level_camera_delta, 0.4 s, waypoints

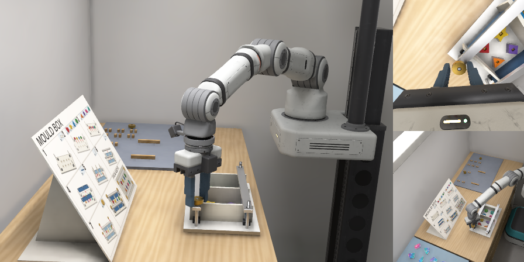R 17 455 1060, 0 100 0, 69 0 72, 35. Base. Camera 537, 1 27 96, 100 -4 0

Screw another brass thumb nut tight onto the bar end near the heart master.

R501501500500438500489 B500500500
